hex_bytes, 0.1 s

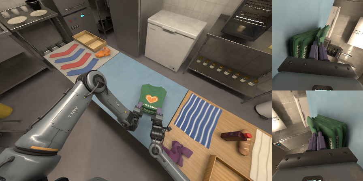R 179 703 227, 25 38 89, -12 92 -36, 7. L 39 704 276, 36 38 85, 12 -92 36, 8. Base. Head 17 60. Camera 797, 0 87 50, 100 0 0

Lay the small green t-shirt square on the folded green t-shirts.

7FF8317E180A7FF803F4D8007CC7E17EE7FF804F2B800800800800800
